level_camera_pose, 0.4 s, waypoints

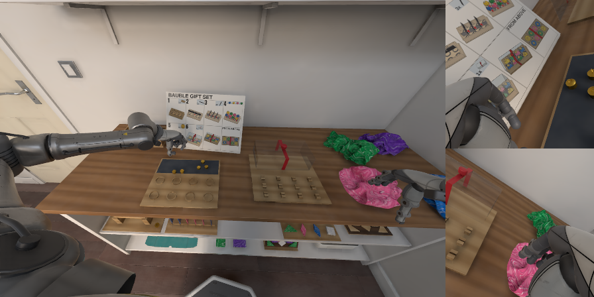R 491 413 231, 0 100 0, 24 0 97, 104, tips 9 -10 133, 25 112 135, 6 113 135, -11 113 131. L -224 513 544, 0 100 1, -68 1 -74, 15, tips 16 -29 122, 17 -73 124, 7 -47 80, -11 -43 71. Base. Head 14 42. Camera 1371, 0 67 74, 100 0 0
R623603308500600500524500597104t500500500i500500500m500500500r500500500 L444628386500600501432501426015t500500500i500500500m500500500r500500500 B500500500 E500500

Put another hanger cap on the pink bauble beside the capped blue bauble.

L472634380500600501414501449015
